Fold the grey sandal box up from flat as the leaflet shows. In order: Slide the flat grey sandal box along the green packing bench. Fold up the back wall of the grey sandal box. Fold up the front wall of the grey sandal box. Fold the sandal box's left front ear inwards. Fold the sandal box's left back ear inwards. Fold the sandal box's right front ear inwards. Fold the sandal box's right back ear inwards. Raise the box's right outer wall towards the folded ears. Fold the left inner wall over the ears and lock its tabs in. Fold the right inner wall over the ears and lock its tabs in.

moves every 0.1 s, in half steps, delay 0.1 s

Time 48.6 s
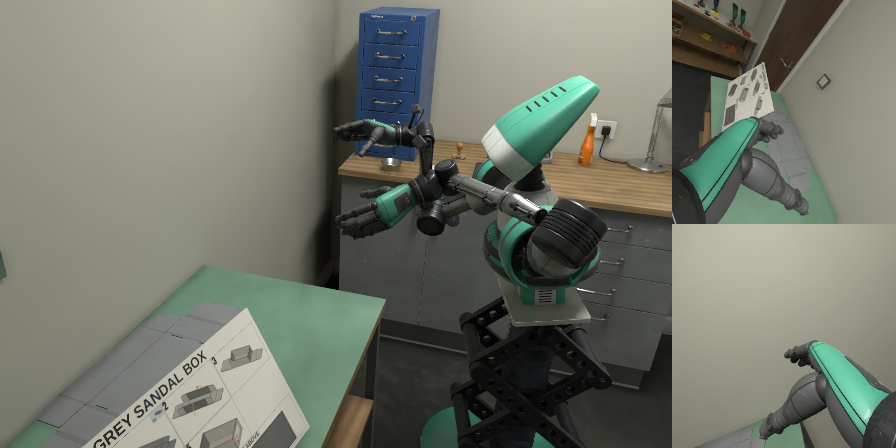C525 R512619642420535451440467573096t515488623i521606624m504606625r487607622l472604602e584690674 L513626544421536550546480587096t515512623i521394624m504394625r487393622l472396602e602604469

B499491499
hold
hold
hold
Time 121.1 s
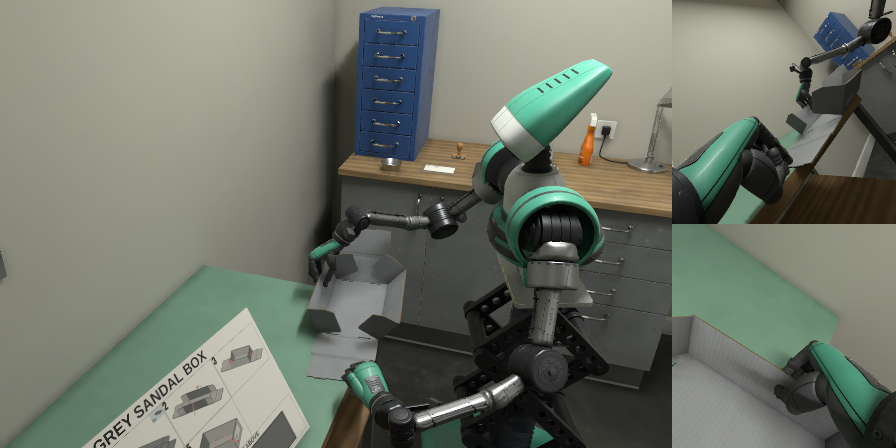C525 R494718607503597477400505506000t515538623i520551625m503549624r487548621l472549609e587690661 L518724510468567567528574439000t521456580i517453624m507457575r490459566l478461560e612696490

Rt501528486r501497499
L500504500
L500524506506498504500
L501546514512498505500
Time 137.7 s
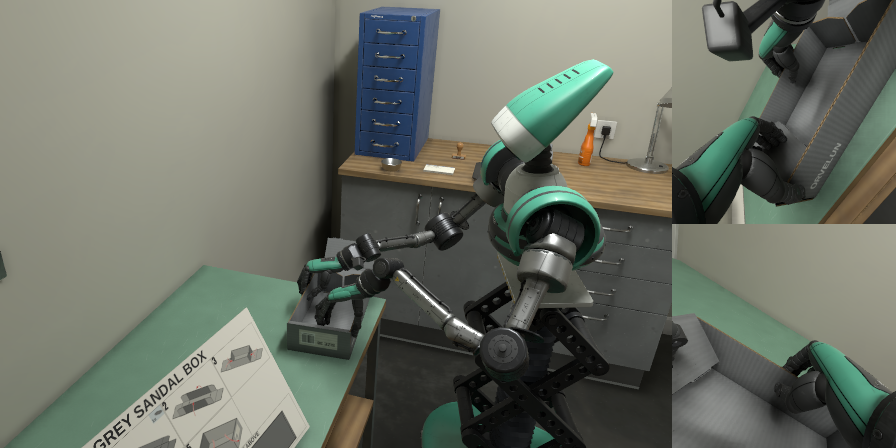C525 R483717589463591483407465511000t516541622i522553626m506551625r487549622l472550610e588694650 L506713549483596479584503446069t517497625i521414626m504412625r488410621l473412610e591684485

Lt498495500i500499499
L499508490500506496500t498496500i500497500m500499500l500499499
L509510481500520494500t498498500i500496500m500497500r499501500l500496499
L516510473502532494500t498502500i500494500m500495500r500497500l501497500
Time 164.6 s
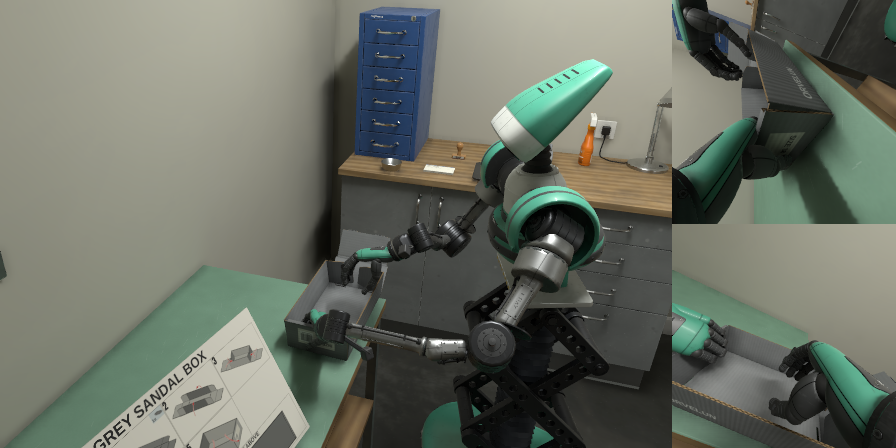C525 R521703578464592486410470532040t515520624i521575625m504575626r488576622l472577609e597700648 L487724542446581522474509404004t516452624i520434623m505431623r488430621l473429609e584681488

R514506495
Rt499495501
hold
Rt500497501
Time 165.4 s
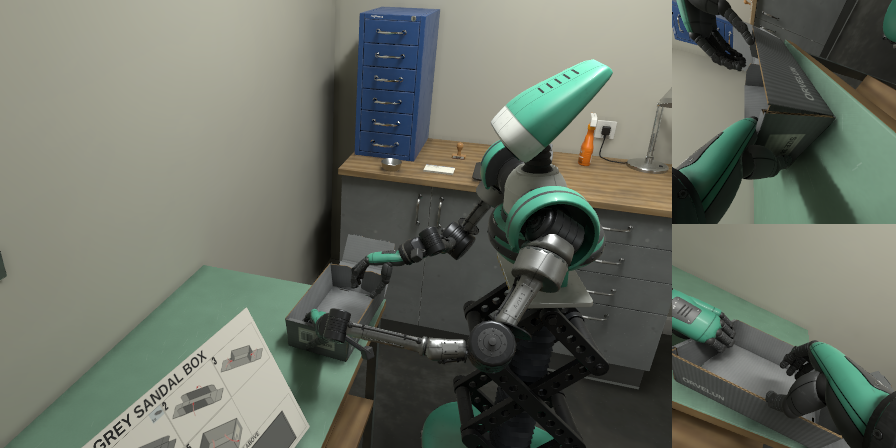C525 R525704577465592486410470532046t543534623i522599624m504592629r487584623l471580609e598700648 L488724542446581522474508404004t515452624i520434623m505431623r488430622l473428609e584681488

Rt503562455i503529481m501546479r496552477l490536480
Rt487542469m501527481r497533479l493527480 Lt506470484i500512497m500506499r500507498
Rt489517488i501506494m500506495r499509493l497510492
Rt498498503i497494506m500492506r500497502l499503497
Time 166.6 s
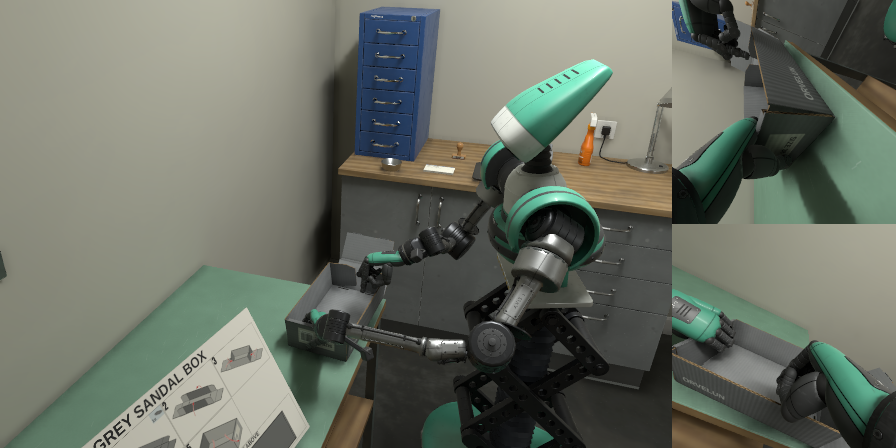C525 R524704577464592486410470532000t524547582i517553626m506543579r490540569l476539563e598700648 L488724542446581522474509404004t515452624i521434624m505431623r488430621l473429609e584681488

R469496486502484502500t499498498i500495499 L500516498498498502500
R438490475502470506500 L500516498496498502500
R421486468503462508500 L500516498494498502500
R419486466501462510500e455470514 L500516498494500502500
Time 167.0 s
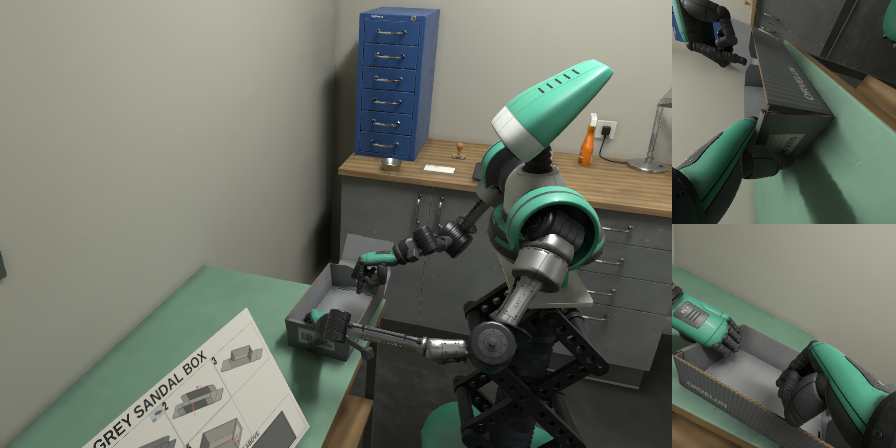C525 R516703574465592482407468519000t522545580i517547624m506543574r490540566l477538560e593697649 L488724542445581521474507404004t515452624i521434624m505431623r488430621l473429609e584681488

R421488466501460510500 L500518498494500502500
R421488468503460508500 L500518498494498502500
R425492466501460508500 L500518498494498502500
R429496463501460508500 L500518498494498502500
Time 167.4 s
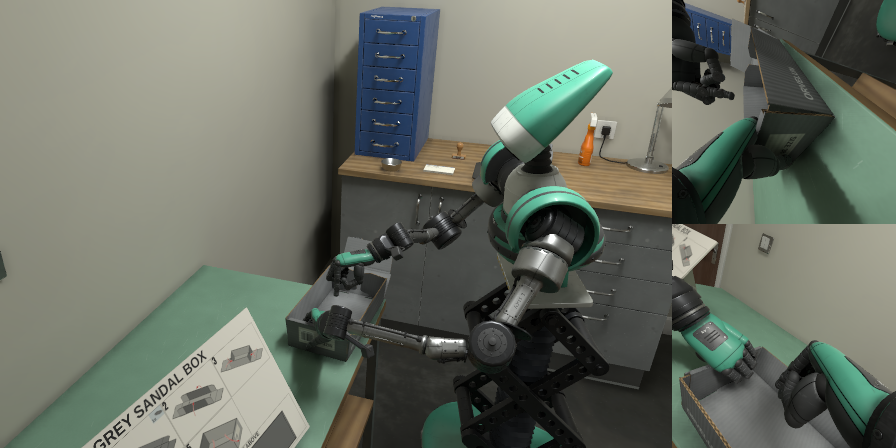C525 R500700567466590474408463492000t522544580i517547624m506544574r490540566l477538560e583690650 L488723543444581518474503404004t515452624i521434624m504431623r488430621l473429609e584681487

R435504463498460506500
R441510461498460504500 Lt506470484m500506498
R445516460498460504500
R447516460498460504500
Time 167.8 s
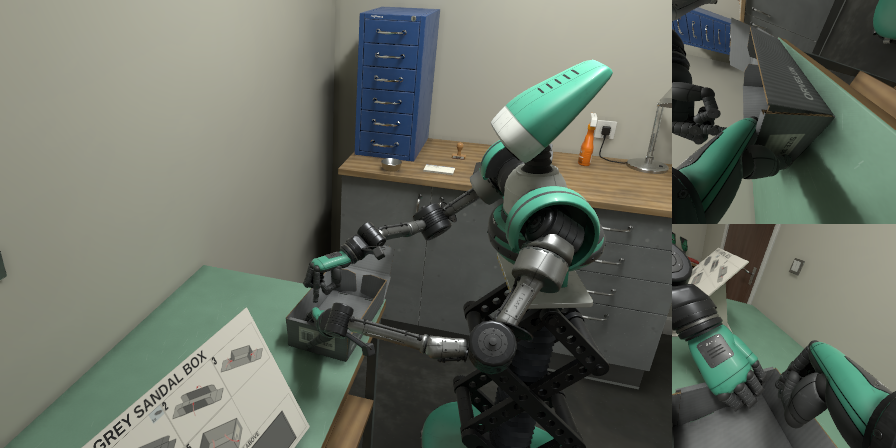C525 R488702558471589466415460466000t522544580i517547624m506544574r490540566l477538560e575681648 L488723543444581516474501404004t515452624i521434624m504432623r488430621l473429609e584681487

R449516462498462502500
R449512464498466502500
R462506477498476504500
R481502489
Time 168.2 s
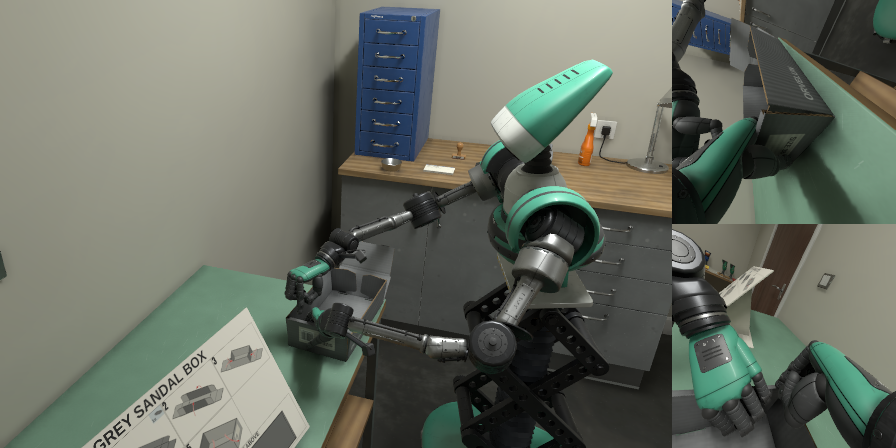C525 R478704551480589459427458446000t522544580i517547624m506544574r490540566l477538560e567669641 L488723543444581516474501404004t515452624i521434624m504432623r488430621l473429609e584681487

hold
hold
hold
hold
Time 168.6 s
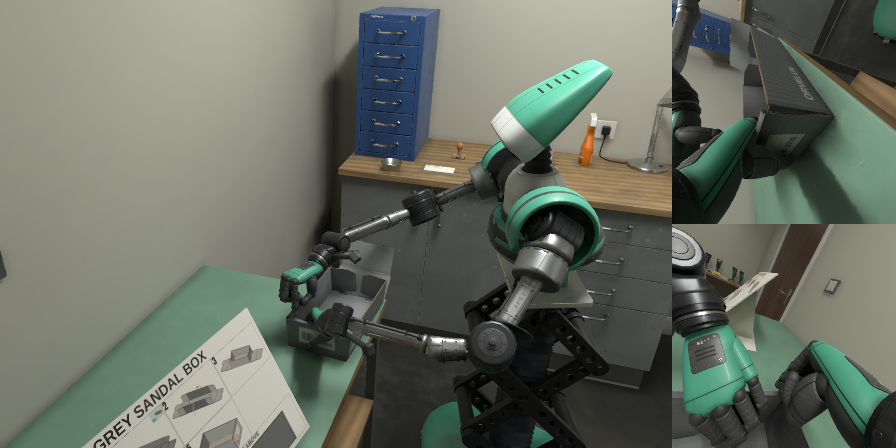C525 R477704550480588458429457444000t522544580i517547624m506544574r490540566l477538560e566669640 L488723543444581516474501404004t515452624i521434624m504432623r488430621l473429609e584681487

Lt507471484m500506498
R496504498
hold
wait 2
R500504506
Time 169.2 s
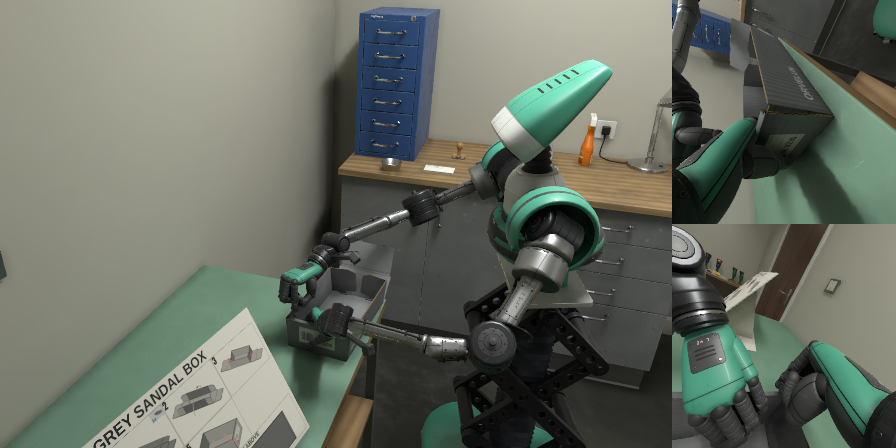C525 R477705550480588458429457444000t522544580i517547624m506544574r490540566l477538560e566669640 L488723543444581516474501404004t516452624i521434624m504432623r488430621l473429609e584681487

R501508510
R501512508
R500512502
R498512500
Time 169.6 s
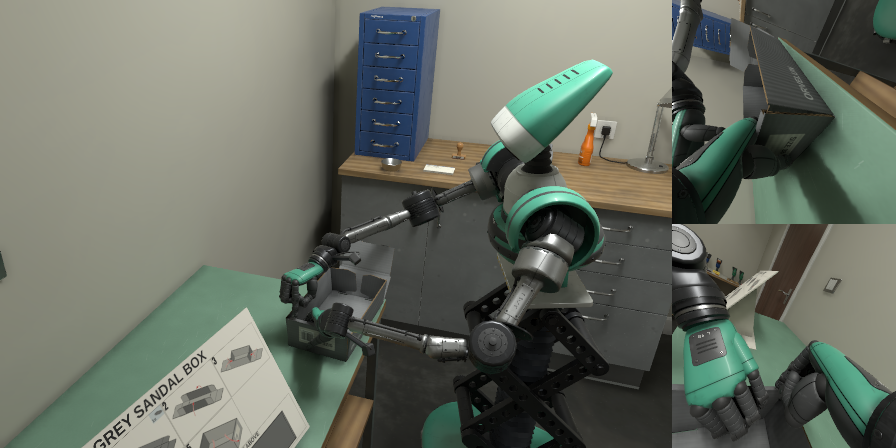C525 R477706552480588458429457444000t522544580i517547624m506544574r490540566l477538560e567670641 L488723543444581516474501404004t516452624i521434624m504432623r488430621l473429609e584681487

R498510500
R498508498
R498510496
R498512496
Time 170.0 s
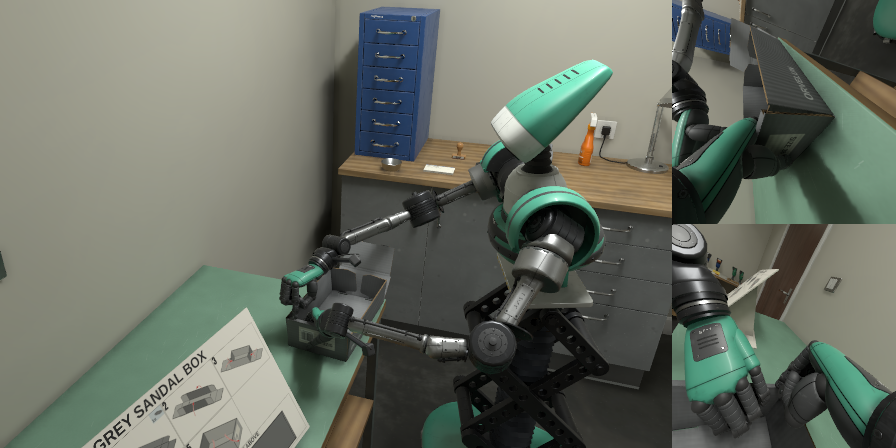C525 R477707552479588458429457444000t522544580i517547624m506544574r490540566l477538560e567671640 L488723543444581516474501404004t516452624i521434624m504432623r488430621l473429609e584681487

R498516498i500502501
R498518498
R498520498i500503501
R496522498
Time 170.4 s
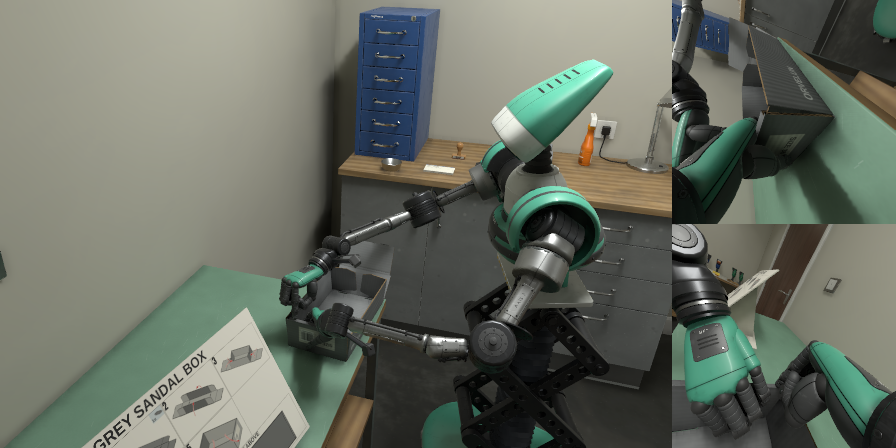C525 R477708551479588457429456445000t522544580i518548625m506544574r490540566l477538560e567671640 L488723543443581516474501404004t516452624i521434624m504432623r488431621l473429609e584681487

Ri499501500
hold
Ri499500500
hold
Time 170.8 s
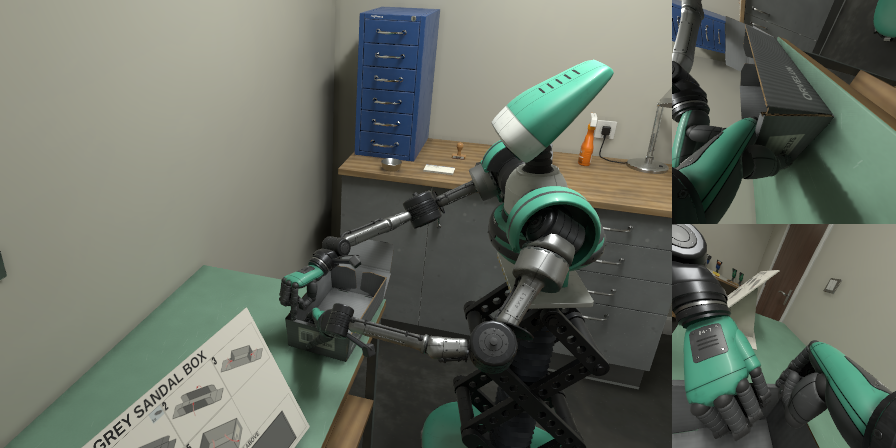C525 R477708551479588457429456445000t522544580i517549625m506544574r490540566l477538560e567671640 L488723542443581516474501403004t516452624i520434624m504432623r487431621l473429609e584681487

hold
R498522500 Lt507478490i500506499m500504499r500505499l500499500
R498524500 Lt506485493i500503500m500502499r500504499
L500516498t505489495i500501500m500501499r500503499
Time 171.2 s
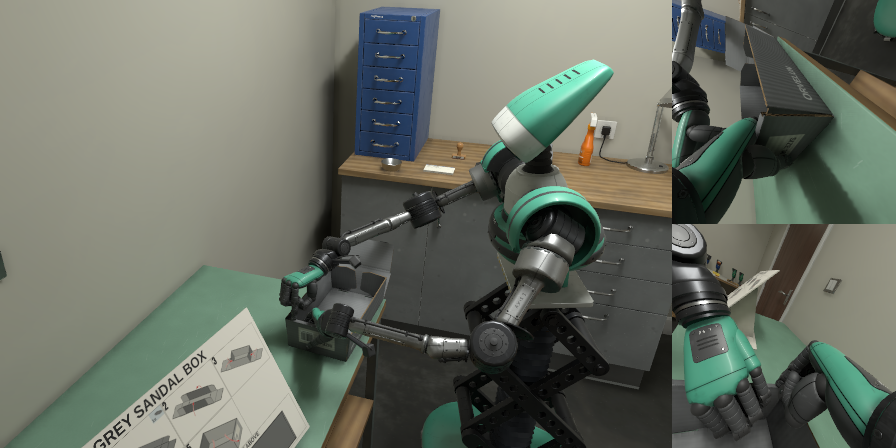C525 R477708551479588457429456445000t522544580i517548625m506544574r490540566l477538560e567671640 L488723542443581516474501403005t516452624i521434624m504432623r487431621l473429609e584681487

R496526500 Lt504491496i501500500m499500500
L500514498t503492497i500501500m500499501r500502500
R496528502 Lt503493498i500501500r500501500
Lt502494498i500499500m500499501
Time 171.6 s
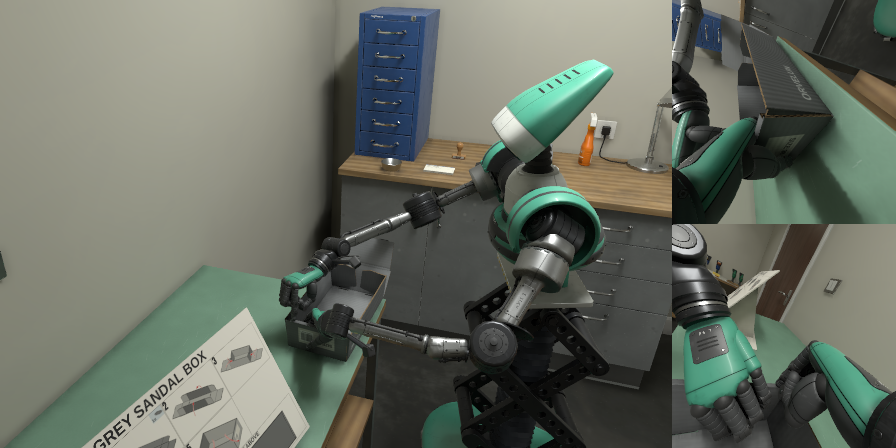C525 R477708550479588457430456445000t522544580i517549625m506544574r490540566l477538560e567671639 L488724542443581516474501403007t515453624i521432624m504430623r487431621l473429609e584681487

Ri500499500 Lt502495498m500497501
Lm500497501
Lt501493498i500499501r501500500
hold
Li500499500
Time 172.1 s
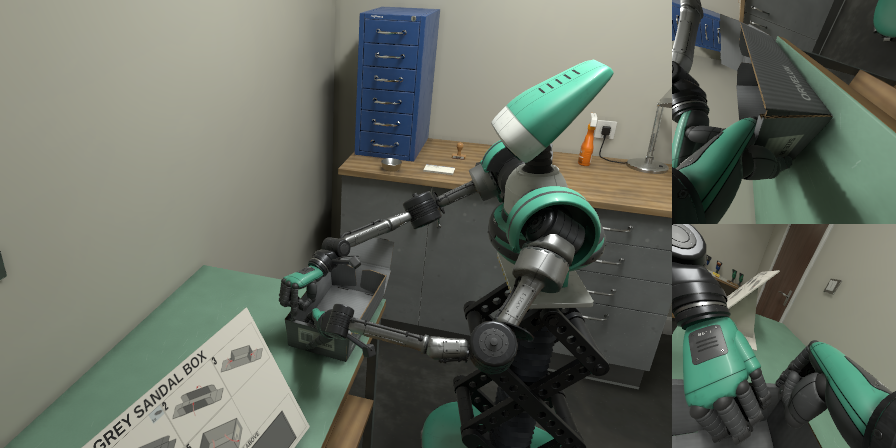C525 R477708550479588457430456445000t522544580i517549625m506544574r490540566l477538560e567671639 L488724542443581516474501403009t514453624i521430625m504427624r487430621l473429609e584681487

Ri500498499
R498528504 Lt502494498
Ri500497499
Lt502491497i500502500m500501500
Ri501494498 Lt503480491i500507498m500504499r500502500l500501500
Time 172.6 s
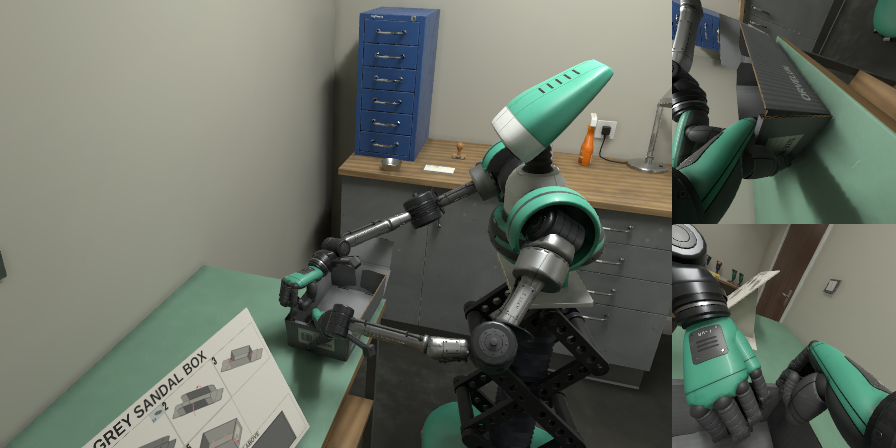C525 R477708550479588457430455445000t522544580i517549625m506544574r490540566l477538560e567671639 L488724542443581516475501403009t514452624i521430625m504427625r488429621l473429609e584681487

R498526504i500497499 L498514500t505469483i499514496m500507498r500504499l500502500
R498524504i500497499 Lt506467481i499513496m500507498
R498520504i501496499 L500516502t506466481i499515496m501507498r500505499
R496512504 Ll500502500
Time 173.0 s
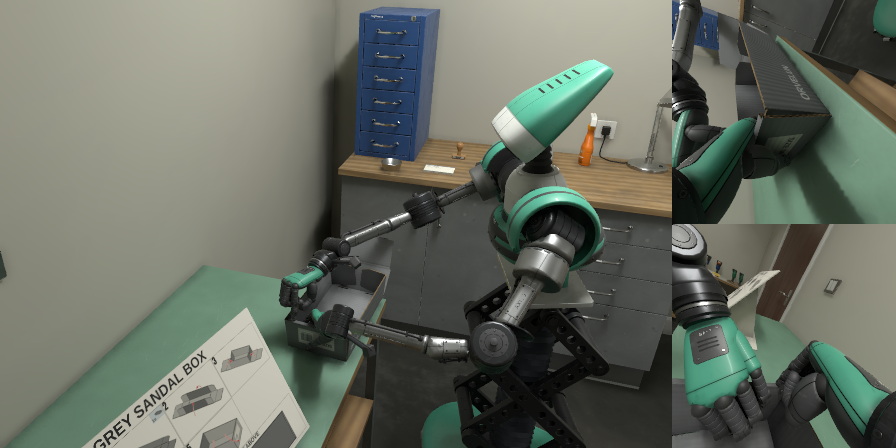C525 R477708550479588457429456445000t522544580i517550625m506543574r490540566l477538560e567671639 L488724542443581515475501403004t514450623i520432624m504430624r488430621l473430609e584681487

R496506504i501495498 L500518502
R490496507502502498500 L500518502498502500500
R481488514 L500518502494502502500
R470488526500502500500i500495498 L500518502494502502500
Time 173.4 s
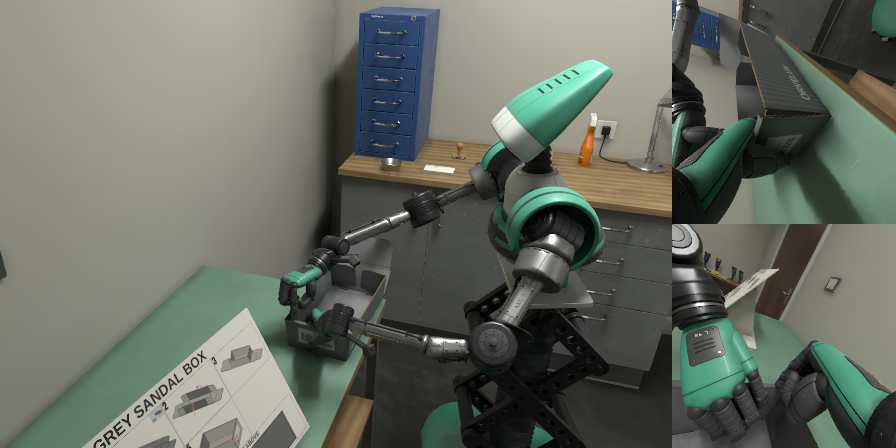C525 R475706552479588458428457445000t522544580i518545623m506543574r490540566l477538560e567670639 L488724542443581514474499403004t514450624i520432624m504431624r487430621l473431609e584681487

R465496535i499502501 L500518504494500502500
R469510537 L500520504494500502500
R476522530i499504501 L500520504492500503500
R486530521 L500520502492500503500
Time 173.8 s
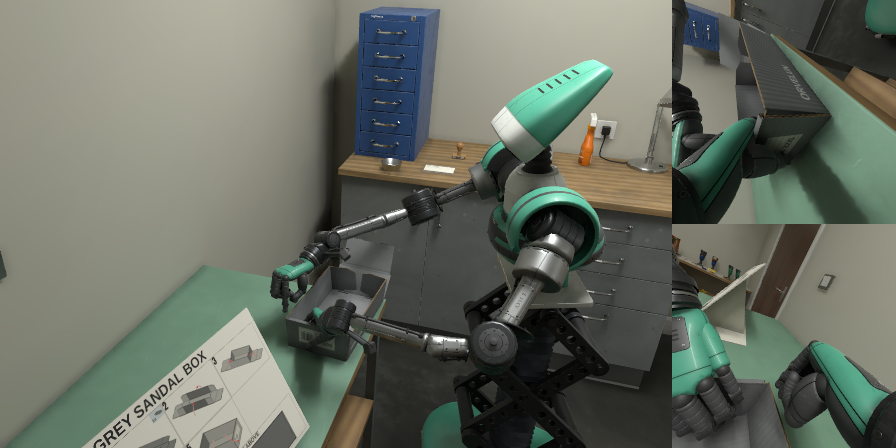C525 R470707559479588458428457445000t522544580i517547624m506544574r490540566l477538560e566668639 L488724543441580510475494403004t514450624i520432624m504431624r487430621l473431609e584680486

R495532512 L500520502494500502500
R504522504
R510512499i500502501
R514508497 L500522500498500500500
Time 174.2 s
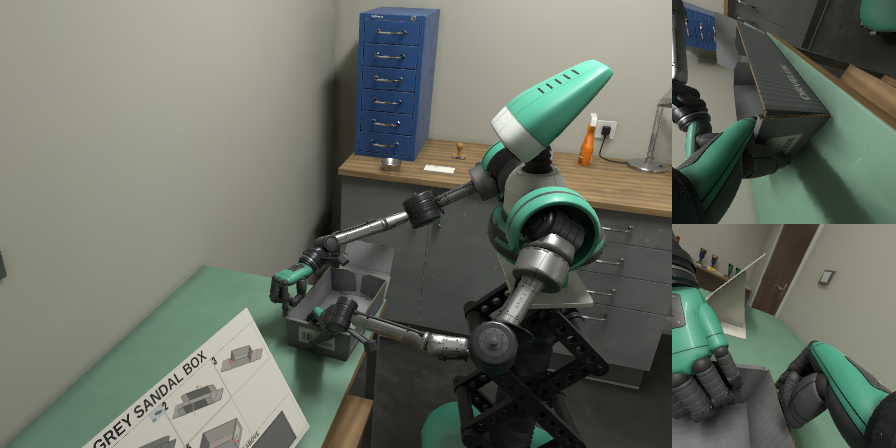C525 R470712560479588458428457445000t521544580i518546624m506544574r490540566l477538560e567671639 L488724542440580509475491404004t514450624i520432624m504431624r487430621l473431609e584680486

R514506495
hold
Rt499500500
R500504498i500499500
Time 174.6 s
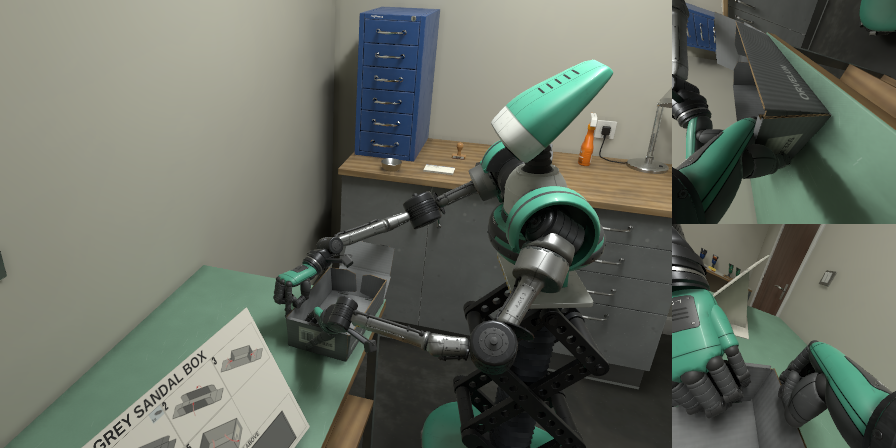C525 R472712560479588458428457445000t521545580i517549625m506544574r490540566l477538560e568672641 L488724543440580509474491404004t514450624i520432624m504431624r487430621l473431609e584680486

Rt499499501
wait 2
R500504498
R504504496i500498499
hold
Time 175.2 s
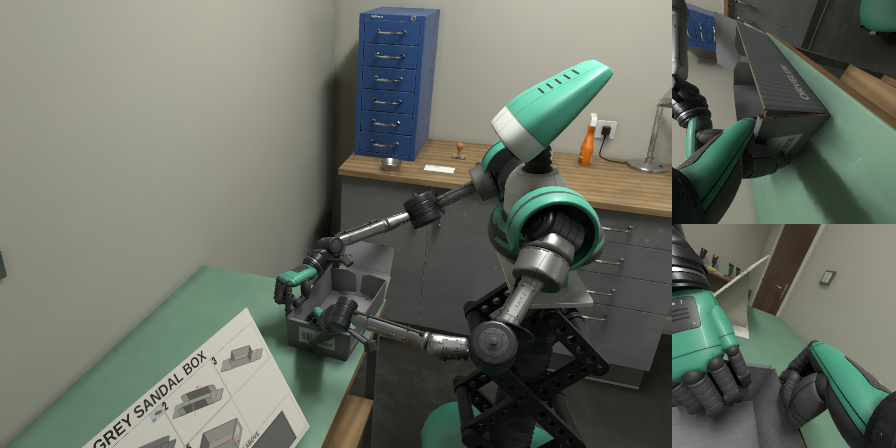C525 R473712560479588458428457445000t521545580i517549625m506544574r490540566l477538560e568672641 L488724542440580509474491404004t514450624i520432624m504431624r487430621l473431609e584680486

Ri500497499
R496504500i500498499
R492500503i500497499
R495484508500504498500t500498501i500498500
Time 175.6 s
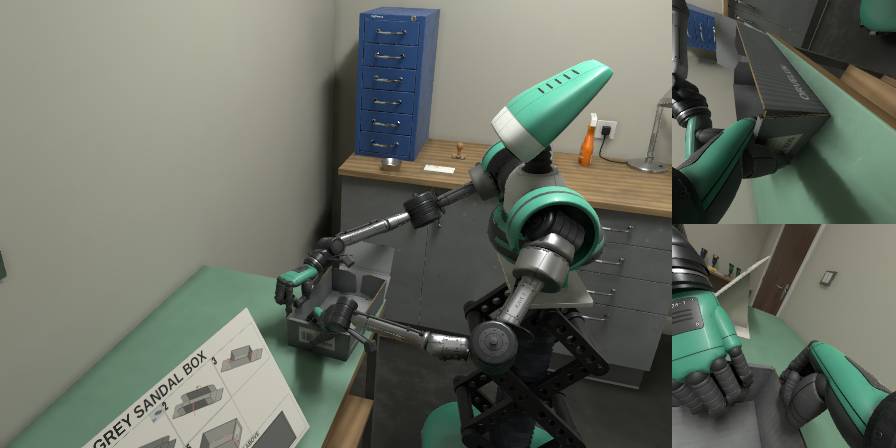C525 R473712559479588458428457445000t521544580i517548624m506544574r490540566l477538560e568672641 L488724542440580509475491404004t514450624i520432624m504431624r487430621l473431609e584680486

R505466514500508498500i499500500
R527460514500514500500t501500500i500498499
R547466512500520500500t500501499i500499500e521520561
R567474505500526500500i500501500
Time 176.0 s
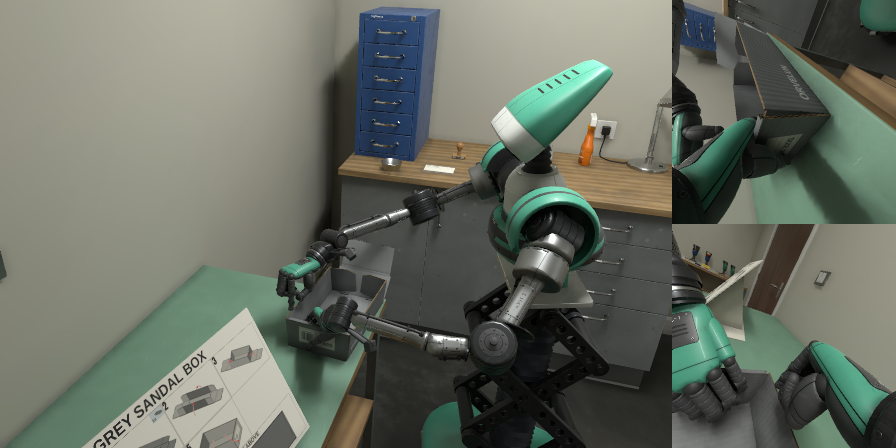C525 R475706561477589460425458449000t521543581i518546624m506544574r490540566l477538560e568672648 L488724542440580509474491404004t514450624i520432624m504431624r487430621l473431609e584680486

R582482496500534502500
R593488485500538504500i500502501
R598492476498538504500i500500501
R598498470498538504500i500501500
